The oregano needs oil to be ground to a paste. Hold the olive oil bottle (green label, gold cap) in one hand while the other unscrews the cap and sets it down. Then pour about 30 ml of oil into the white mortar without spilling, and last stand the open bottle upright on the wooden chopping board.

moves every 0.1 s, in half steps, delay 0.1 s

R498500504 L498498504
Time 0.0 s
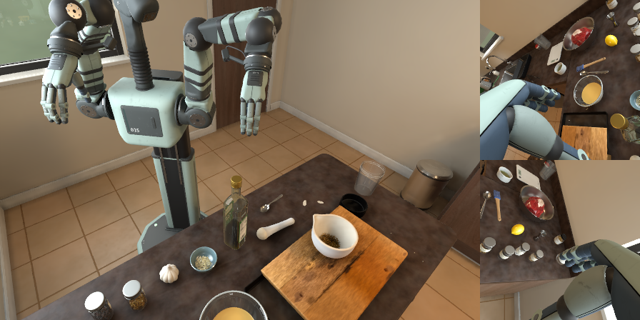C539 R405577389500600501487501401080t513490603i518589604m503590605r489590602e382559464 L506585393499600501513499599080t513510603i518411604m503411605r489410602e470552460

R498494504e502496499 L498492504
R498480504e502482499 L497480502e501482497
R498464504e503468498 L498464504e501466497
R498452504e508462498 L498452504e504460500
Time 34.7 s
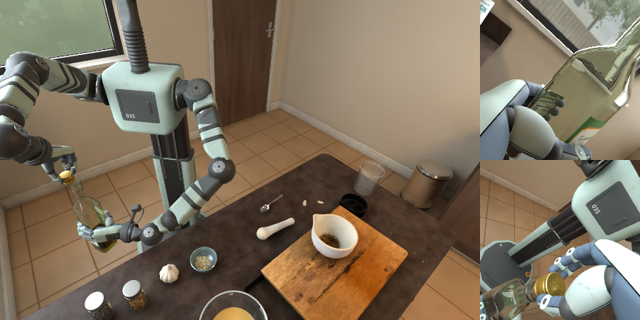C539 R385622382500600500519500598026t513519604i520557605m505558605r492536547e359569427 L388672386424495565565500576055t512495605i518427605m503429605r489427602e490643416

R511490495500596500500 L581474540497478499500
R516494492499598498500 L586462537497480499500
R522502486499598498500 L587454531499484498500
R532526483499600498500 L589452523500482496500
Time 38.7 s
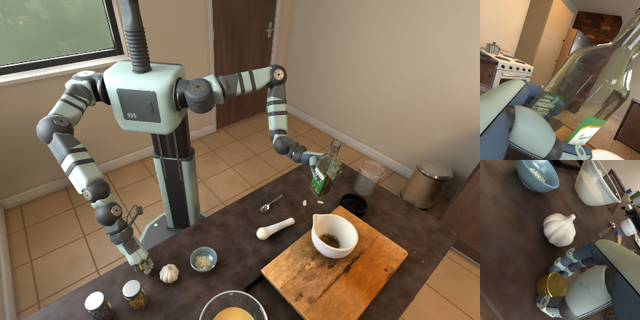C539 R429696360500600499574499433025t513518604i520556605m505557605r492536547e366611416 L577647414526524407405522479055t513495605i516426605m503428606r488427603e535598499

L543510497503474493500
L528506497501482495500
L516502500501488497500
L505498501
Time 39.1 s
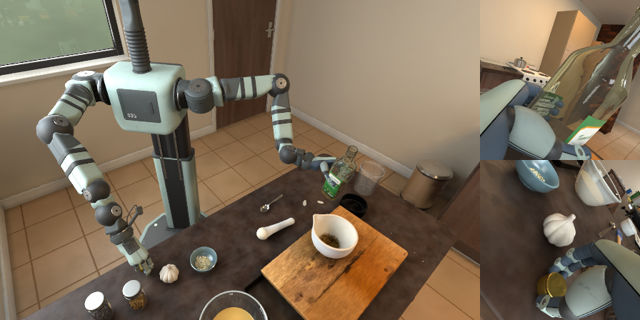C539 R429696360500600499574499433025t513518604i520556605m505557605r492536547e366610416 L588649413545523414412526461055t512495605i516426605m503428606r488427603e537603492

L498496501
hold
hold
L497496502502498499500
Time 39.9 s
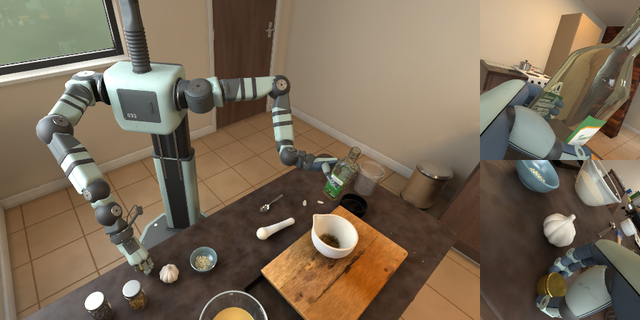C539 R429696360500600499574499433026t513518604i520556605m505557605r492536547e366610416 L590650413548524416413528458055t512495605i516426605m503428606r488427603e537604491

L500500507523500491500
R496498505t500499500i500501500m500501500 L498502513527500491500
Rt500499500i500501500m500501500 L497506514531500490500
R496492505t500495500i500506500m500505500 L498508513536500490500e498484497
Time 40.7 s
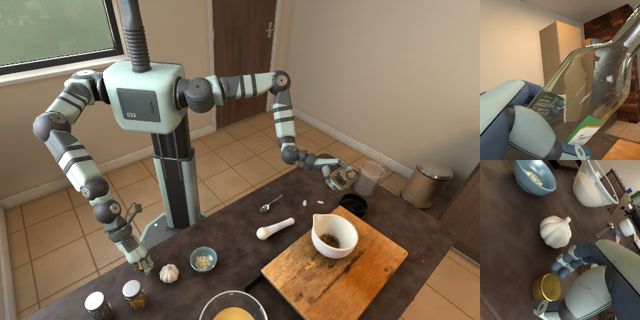C539 R429693360500600500574500433043t513510604i520566605m505566605r492535550e365607416 L591655415553551432419554477055t512495605i516426605m503428606r488427603e537600490

R489440521 L495520503534500491500
R485446530r500499503e470462504 L495522503533498489500
R482450536e468464505 L495520499533500489500
R479458543r500500501 L493514497530500491500
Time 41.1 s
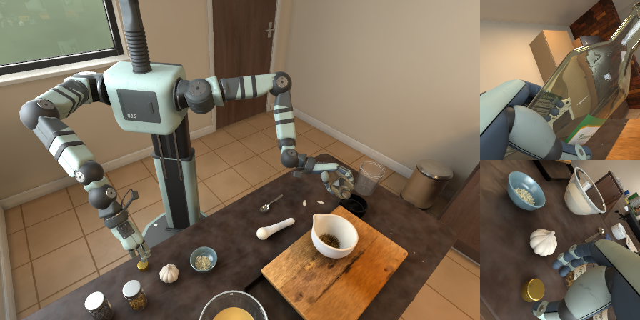C539 R427681364500600499574500433045t513510604i520567605m506568605r492534555e359597417 L591661416558562447424564492055t513495605i516426605m503428606r488427603e537600487

R478466549 L495510499525500492500
R477472554 L496502500524500493500
R476476557 L496492500520500495500
R475478555 L494486501516500495500
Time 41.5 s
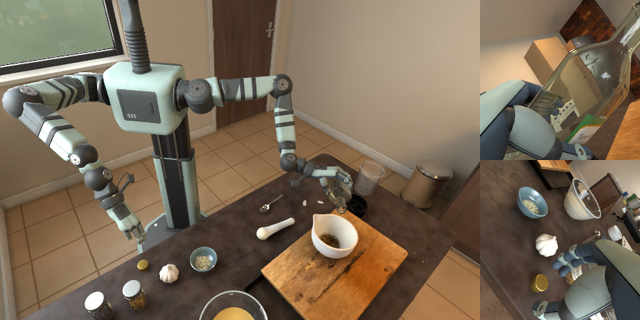C539 R423673374500600499574499433045t513510604i520567605m506568605r492534555e350589419 L591665415562568460428569506055t513495605i516426605m503429606r488427603e538600485

R478480549502500499500 L494486501511500495500t499471498i501525497
R482486536 L496488500508500498500
R489492523 L497490502506500499500
R494494513 L497492502
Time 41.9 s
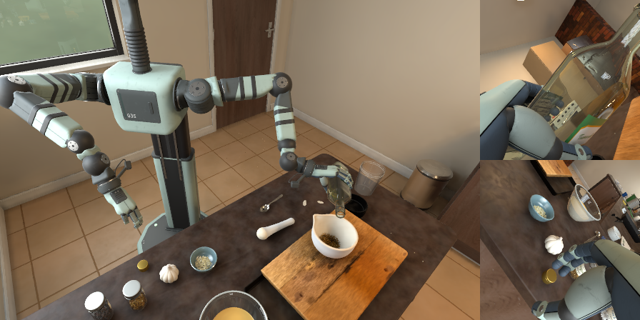C539 R418669384500600500574500433045t513510604i520567605m506568605r492534555e344583422 L591663415564570466430570512055t513496605i517426605m503429606r489427603e538600486

R495496508 L497494502502500499500
hold
hold
hold
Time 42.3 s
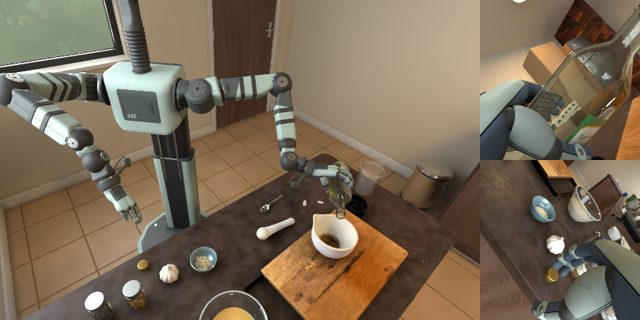C539 R418668385500600500574500433045t513510604i520567605m506568605r492534555e343582422 L591663414564570467430570513055t513496605i517427605m503429606r489427603e537599486

hold
R497498502 L493496504
hold
hold
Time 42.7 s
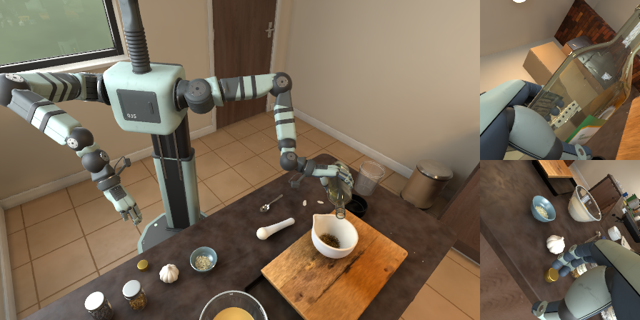C539 R418668385500600500574500433045t513510604i520567605m506568605r492534555e343582422 L591663415564570467430570513055t513496605i517427605m503429606r489427603e537599486

R497500502
hold
R497498502
L495494503
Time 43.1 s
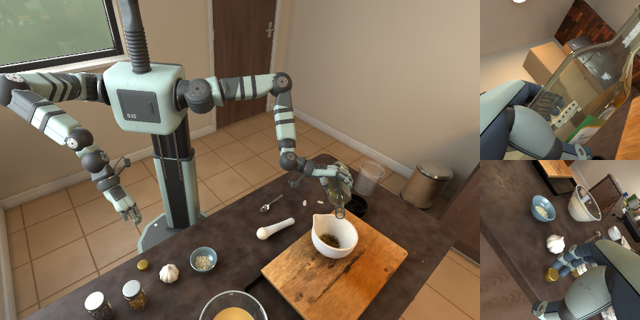C539 R418668385500600500574500433045t513510604i520567605m506568605r492534555e343583422 L591663415564570467430570513055t513496605i517427605m503429606r489427603e537599486

L495492503502500499500t498471498
L496488505506500499500
L495488503508500498500
L495486503506500499500
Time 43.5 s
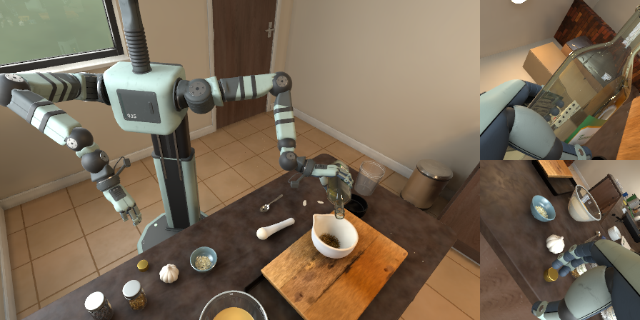C539 R418668385500600500574500433045t513510604i520567605m506568605r492534555e343582422 L590662415564570469430570515055t512496605i517427605m503429606r489427603e537599487

L495486503506500499500
L497486502507500496500
L494488501508500498500
L494488501506500499500
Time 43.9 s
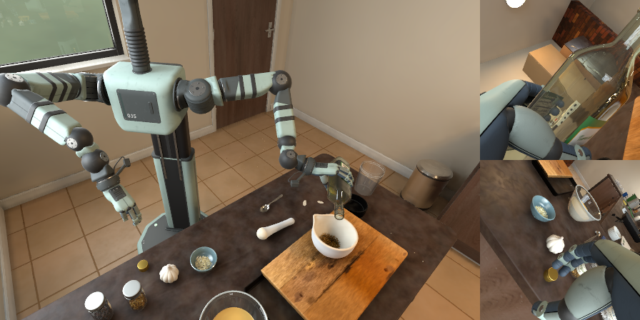C539 R418668385500600500574500433045t513510604i520567605m506568605r492534555e343582422 L590660415566570472432571518055t512496605i517427605m503429606r489427603e537598488

L497488502503500498500
L498490504503500498500
L496492505
L495494503503500501500
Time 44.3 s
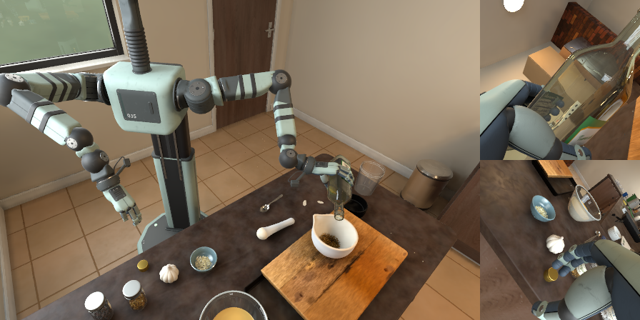C539 R418668385500600500574500433045t513510604i520567605m506568605r492534555e343582422 L590659414566570474433571521055t512496605i517427605m503429606r489427603e537598489

hold
hold
hold
hold
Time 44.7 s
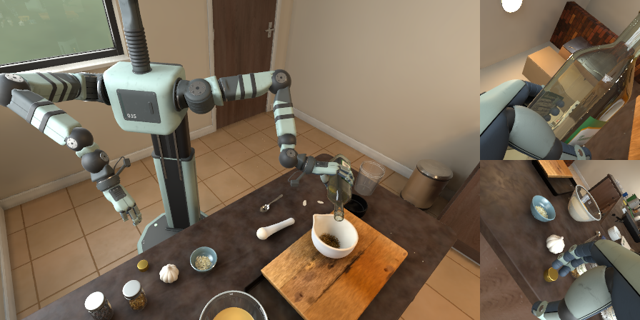C539 R418668385500600500574500433045t513510604i520567605m506568605r492534555e343582422 L590659414566571475432571521055t512496605i518427606m503429606r489427603e537598489

hold
Lt501471498
hold
hold
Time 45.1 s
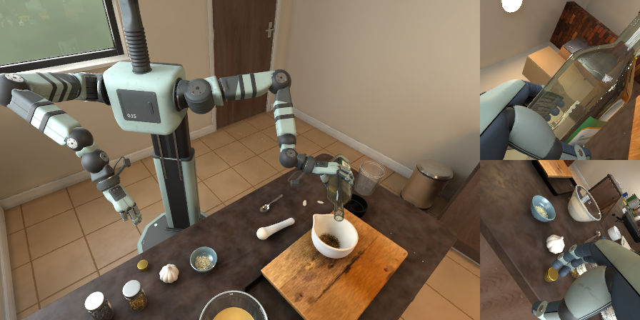C539 R418668385500600500574500433045t513510604i520567605m506568605r492534555e343582422 L590659414566571475432571521055t512496605i518427606m503429606r489427603e537598489

hold
hold
hold
hold
